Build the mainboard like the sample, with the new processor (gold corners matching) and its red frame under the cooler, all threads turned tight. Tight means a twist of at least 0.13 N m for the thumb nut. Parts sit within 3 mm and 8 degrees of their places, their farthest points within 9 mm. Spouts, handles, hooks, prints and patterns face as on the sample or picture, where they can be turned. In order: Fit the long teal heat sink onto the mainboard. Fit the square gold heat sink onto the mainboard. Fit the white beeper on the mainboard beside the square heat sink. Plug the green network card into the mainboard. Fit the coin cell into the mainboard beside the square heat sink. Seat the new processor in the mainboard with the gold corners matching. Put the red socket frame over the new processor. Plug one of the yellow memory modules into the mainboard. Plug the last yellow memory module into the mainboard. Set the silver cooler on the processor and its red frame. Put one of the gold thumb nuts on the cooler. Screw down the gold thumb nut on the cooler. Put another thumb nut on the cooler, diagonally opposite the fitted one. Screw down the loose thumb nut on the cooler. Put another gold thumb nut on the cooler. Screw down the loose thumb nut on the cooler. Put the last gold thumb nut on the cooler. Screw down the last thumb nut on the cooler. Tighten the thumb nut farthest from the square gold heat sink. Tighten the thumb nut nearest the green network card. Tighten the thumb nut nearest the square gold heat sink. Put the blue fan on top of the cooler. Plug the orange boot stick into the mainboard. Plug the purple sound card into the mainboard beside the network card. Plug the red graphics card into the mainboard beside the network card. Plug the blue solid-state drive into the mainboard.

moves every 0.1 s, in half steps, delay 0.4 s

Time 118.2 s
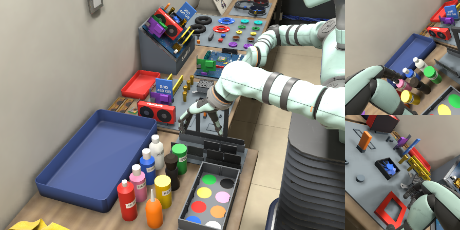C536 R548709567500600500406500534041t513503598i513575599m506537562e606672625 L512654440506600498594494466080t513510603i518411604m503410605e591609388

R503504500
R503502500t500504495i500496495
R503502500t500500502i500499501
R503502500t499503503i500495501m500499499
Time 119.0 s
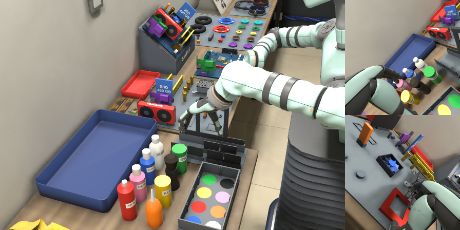C536 R546713568500600500406500534034t514508592i513571592m506537562e607674624 L512654440506600498594494466080t513510603i518411604m503410605e591609388

R503478503
R502454504m500500497
R504438511
R505432534
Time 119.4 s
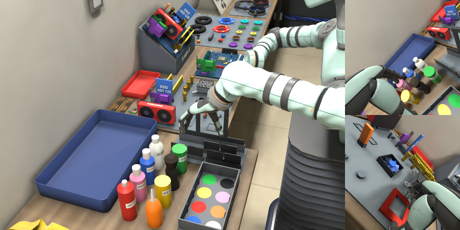C536 R546712567501600500406501534033t513508594i513570594m506537559e607674624 L513654440506600498594494466080t513510603i518411604m503410605e591610388

R505436561m500500498
R507456583
R507476597
R508484603m500501498
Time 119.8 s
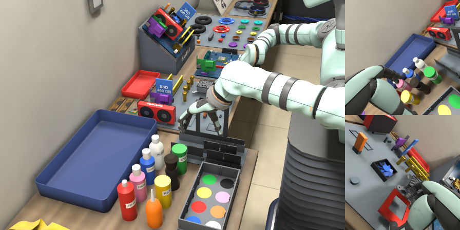C536 R546704569500600500406500534033t513508595i513569594m506537556e606669626 L512654440506600498594494466080t513510603i518411604m503410605e591610388

R508486603
R508486603
R509486601e566478513
R509486601e557478508
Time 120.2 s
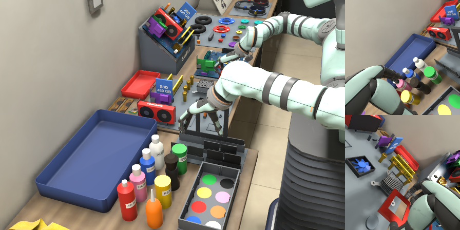C536 R547695586500600500406500534033t513508595i513569594m506537554e619660634 L512654440506600498594494466080t513510603i518411604m503410605e591609388

R506486602
R506486602
R509488601
R508494600
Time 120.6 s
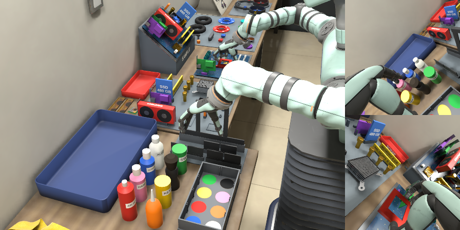C536 R549692608500600500406500534033t513508595i513569594m506538552e635653639 L512654440506600498594494466080t513510603i518411604m503410605e591609388

R507504594
R506530575
R506556551t501509499i500493499
R504564525
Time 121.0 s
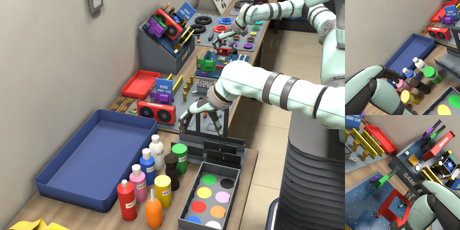C536 R550690631500600499406501534033t513508595i513569594m506538552e645647640 L512654440506600498594494466080t513510603i518411604m503410605e591609388

R503558508
R501544499
R501526499
R501512499
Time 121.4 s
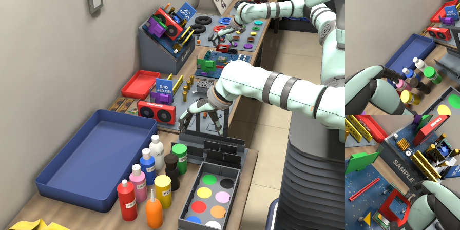C536 R551697648500600499406500534033t513508595i513569594m506538552e647650639 L512654440506600498594494466080t513510603i518411604m503410605e591609388

hold
hold
hold
hold
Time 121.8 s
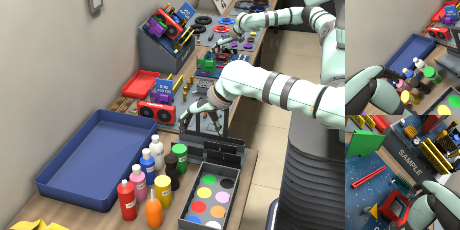C536 R551707649500600500406500534033t513508594i512570594m506538552e647655639 L512654440506600498594494466080t513510603i518411604m503410605e591609388

hold
R500496497
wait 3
R503498500493502502500
R501500501487502502500
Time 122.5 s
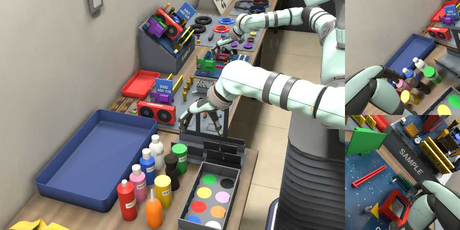C536 R551708649500600500406500534033t513508594i512570594m506538552e647656639 L512654440506600498594494466080t513510603i518411604m503410605e591609388

R501500501490500502500
R500500500
R501502499
R501504499
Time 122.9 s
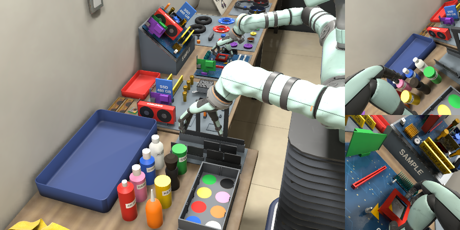C536 R551708649500600498406501535033t513508594i512570594m506538552e647656639 L512654440506600498594494466080t513510603i518411604m503410605e591609388

R501504499
R503504500
hold
hold
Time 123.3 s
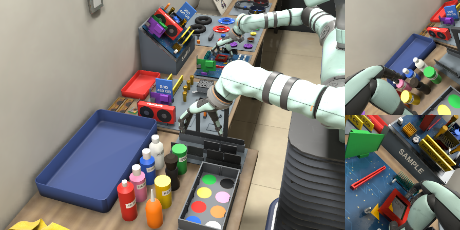C536 R551709649499600493406501535033t513508594i512570594m506538552e647657639 L512654440506600498594494466080t513510603i518411604m503410605e591609388

R501498499
hold
Rt500506499i501494499
Rt500502500i500498500
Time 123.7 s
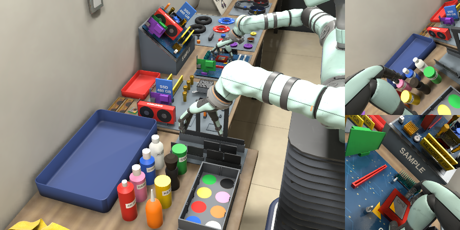C536 R551710649499600494406501534033t513508594i512570594m506538552e647657639 L512654440506600498594494466080t513510603i518411604m503410605e591609388

R503496500t500499501i500500501
R503492500t500499502i500501502
R501492499t500499503i500502503
R501492499t500499503i500502503
R501492499
Rt500499501i500501502m500500501
Rt500499500i500501501m500499505
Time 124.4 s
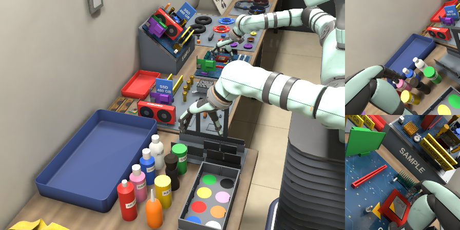C536 R551710649499600494406501534036t513506595i512572595m506538552e647657639 L512654440506600498594494466080t513510603i518411604m503410605e591609388

R501492499t500498500i500502501m500498506
R501486499m500499506
R503474500m500500505
R503464500t500499500m500500504
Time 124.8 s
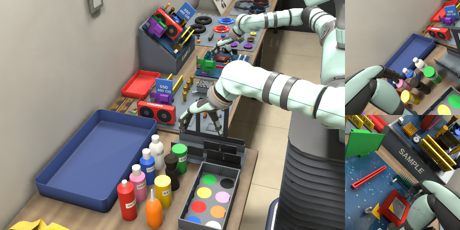C536 R551709649499600494406501534038t513505598i512574598m506538553e647657639 L512654440506600498594494466080t513510603i518411604m503410605e591609388

R501464499
R501472499
R503484500
R503492500
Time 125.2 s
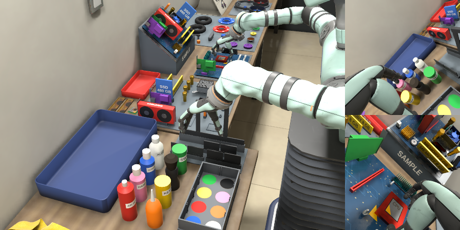C536 R551706649499600494406501534040t513504598i512575599m506536560e647655639 L512654440506600498594494466080t513510603i518411604m503410605e591609388

hold
hold
Ri501500500
Rt500498501i501502502m499500504
